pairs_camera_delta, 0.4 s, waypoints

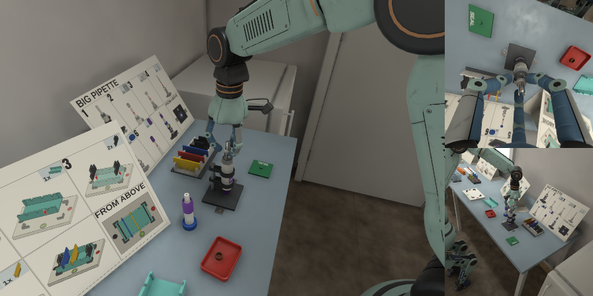R 14 -3 655, -1 80 60, -55 50 -67, 27, tips 0 -21 146, 19 11 147, -18 11 147. Camera 574, 1 -80 -61

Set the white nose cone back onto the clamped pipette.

position x=-1 y=-26 z=-23 grip=+19 thumb thumb_x=+0 thumb_y=-10 thumb_z=+0 index index_x=+8 index_y=+5 index_z=+0 middle middle_x=-8 middle_y=+5 middle_z=+0
